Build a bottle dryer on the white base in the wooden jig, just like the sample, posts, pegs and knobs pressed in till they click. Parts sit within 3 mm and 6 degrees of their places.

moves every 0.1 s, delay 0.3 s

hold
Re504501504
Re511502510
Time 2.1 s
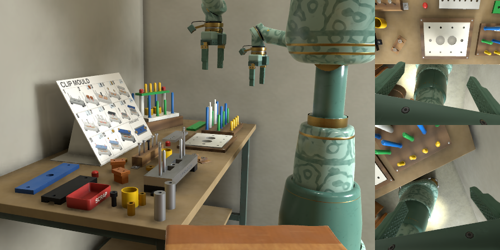C512 R577546672500600500552500585110e625495619 L523525605500600499551501586110e511444539

Re514502514
R501499500 L501499500
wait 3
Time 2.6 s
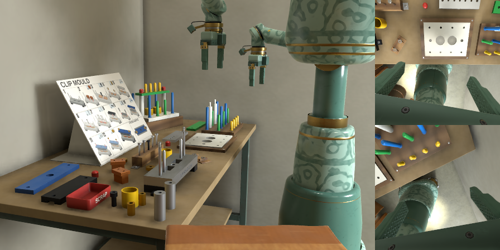C512 R577546673501600500552500585110e628496622 L523525605500600499551501586110e511444539

B500504501
B500514504
B501527507
B501537509
B501542511
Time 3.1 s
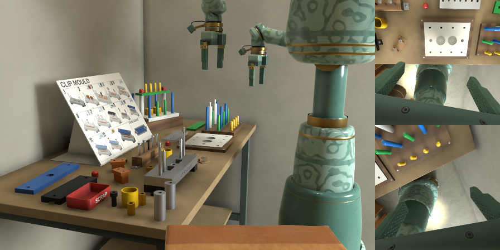C512 R577546672500600499552500585110e629496623 L522525604500600499551501586110e511444538

B501544511
B501540510
B501532508
B501521506
B500510503
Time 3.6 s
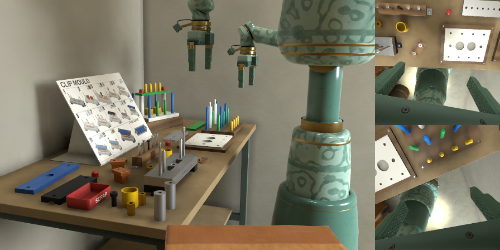C512 R562545654500600500549500587110e616496607 L510525584500600499548501588110e501444519

hold
hold
hold
hold
hold
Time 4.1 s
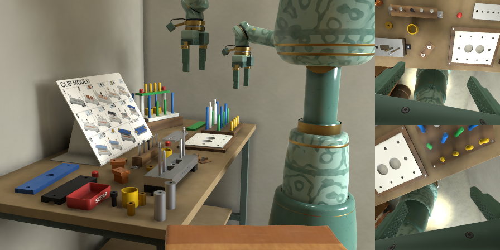C512 R556546645500600500548500588110e610496599 L505525575500600499547501589110e497444508

Re507500509
Re518500523
Re523498533
R501500500e523495535
Re520492536
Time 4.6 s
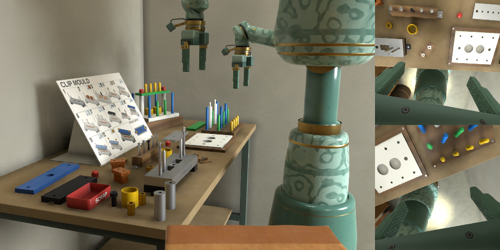C512 R556545645500600500548500588110e612496600 L505525575500600499547501589110e497444509

Re518490535
Re515488534
Re509491524
hold
hold
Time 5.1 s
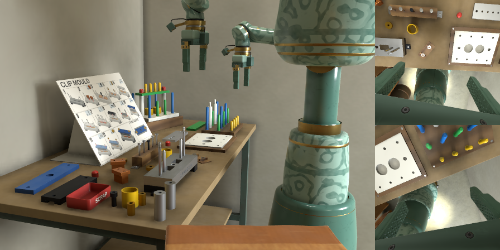C512 R556546645501600500548499588110e622493618 L505525575500600499547501589110e497444509

hold
hold
R501499500 L501499500
Re501503503 Le499501499
Re501505505 Le498503499
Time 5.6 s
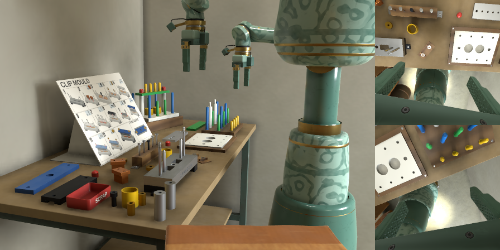C512 R556546645500600500548500588110e625491624 L505525575500600499547501589110e497444509

Re501507506 Le497504499
Re501508507 Le497503499
R500499500e501510508 Le496505499
Re501511509 Le496506498
Re501512510 Le496506498
